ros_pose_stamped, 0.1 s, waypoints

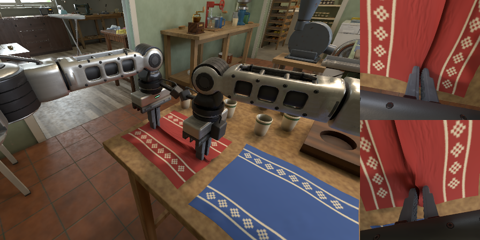R 455 28 793, 0 1 -100, 86 -51 0, 11. L 552 192 793, 0 0 -100, -86 51 0, 5. Base. Head 12 35. Camera 125 18 1124, 80 17 -57, 21 -98 0
right_pose: {position: {x: 0.4554, y: 0.0282, z: 0.7932}, orientation: {x: -0.868, y: -0.496, z: -0.004, w: 0.002}}
right_gripper: {position: 0.0115}
left_pose: {position: {x: 0.5519, y: 0.1920, z: 0.7932}, orientation: {x: 0.495, y: -0.869, z: 0.000, w: 0.002}}
left_gripper: {position: 0.0051}
base: {forward: 0.0000, left: 0.0000, turn_left: 0.000}
head: {pan: 0.210, tilt: 0.610}

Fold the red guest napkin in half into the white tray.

right_pose: {position: {x: 0.4558, y: 0.0280, z: 0.7892}, orientation: {x: -0.867, y: -0.498, z: 0.001, w: 0.001}}
right_gripper: {position: 0.0047}
left_pose: {position: {x: 0.5528, y: 0.1923, z: 0.7891}, orientation: {x: 0.496, y: -0.869, z: 0.000, w: 0.002}}
left_gripper: {position: 0.0005}
base: {forward: -0.0006, left: 0.0000, turn_left: 0.000}
head: {pan: 0.195, tilt: 0.610}
